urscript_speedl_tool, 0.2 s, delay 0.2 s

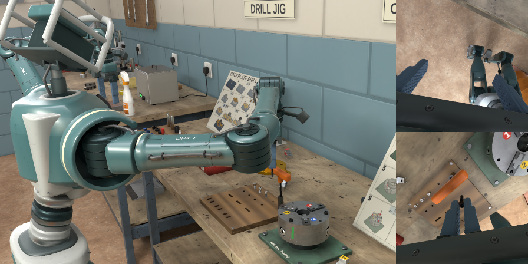R 171 452 1087, 0 100 1, -9 1 -100, 9. L -334 316 1448, 0 100 0, 54 0 -84, 110. Base. Camera 628, -2 31 95, 100 7 0

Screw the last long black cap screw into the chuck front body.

speedl(in_tool([0.004, 0.156, 0.044, -0.01, 0.01, -1.21]), a=5) # right
rq_move(254) # right
speedl(in_tool([0.000, 0.000, 0.000, 0.00, 0.00, 0.00]), a=5) # left
rq_move(0) # left
set_base([0.000, 0.000, 0.00])
